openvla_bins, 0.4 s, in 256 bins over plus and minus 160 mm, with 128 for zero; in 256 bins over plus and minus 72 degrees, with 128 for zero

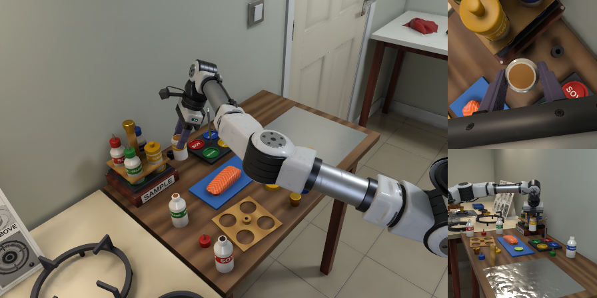R -137 -26 1053, -36 81 46, -31 -57 76, 43. Base. Camera 735, -5 -79 -62

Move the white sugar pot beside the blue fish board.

124 86 75 128 130 129 82 128 128 128
